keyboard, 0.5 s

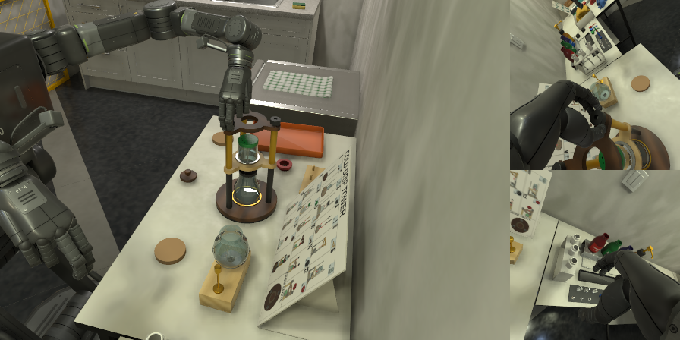R -273 461 372, 0 100 0, 83 0 -56, 69, tips 16 5 124, 21 90 125, 4 89 125, -10 40 66, -21 39 60. L -46 484 827, 0 100 0, 15 0 99, 22, tips 15 -28 124, 23 -65 126, 6 -64 125, -10 -43 56, -22 -41 51. Base. Camera 803, 3 61 79, 100 -4 0

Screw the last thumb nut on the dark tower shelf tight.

R> s1 x1 L> e52 x16 index 0 -1 1 middle 0 1 0
